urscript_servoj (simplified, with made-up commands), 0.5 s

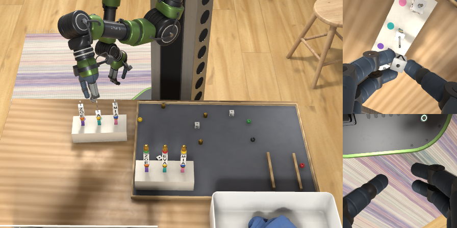R joints -20 -12 37 14 -64 10, 73 -199 505, 0 0 -100, 100 0 0, 27, tips 0 -23 145, 12 22 147, -12 22 147. L joints -13 19 102 -42 -107 -118, 568 177 1008, -1 0 -100, 40 92 0, 7, tips 0 13 145, 12 -14 147, -12 -9 146. Torso joints 684. Base. Camera 1283 1043 2102, -54 -42 -73, -63 78 2
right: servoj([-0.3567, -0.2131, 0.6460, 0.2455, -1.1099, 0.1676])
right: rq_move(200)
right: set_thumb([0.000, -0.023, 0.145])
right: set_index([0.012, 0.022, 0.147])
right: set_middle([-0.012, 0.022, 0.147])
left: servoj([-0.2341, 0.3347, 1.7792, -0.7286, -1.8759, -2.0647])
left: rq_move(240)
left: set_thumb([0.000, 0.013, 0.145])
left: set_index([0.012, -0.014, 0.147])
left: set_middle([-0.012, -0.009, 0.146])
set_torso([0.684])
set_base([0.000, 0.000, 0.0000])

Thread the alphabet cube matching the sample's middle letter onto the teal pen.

right: set_thumb([0.000, -0.023, 0.146])
right: set_index([0.012, 0.021, 0.147])
right: set_middle([-0.012, 0.021, 0.147])
left: servoj([-0.2311, 0.3153, 1.7952, -0.7264, -1.8719, -2.0641])
left: rq_move(255)
left: set_thumb([0.000, 0.007, 0.143])
left: set_index([0.012, -0.005, 0.144])
left: set_middle([-0.012, -0.010, 0.146])
set_base([0.000, 0.000, -0.0002])
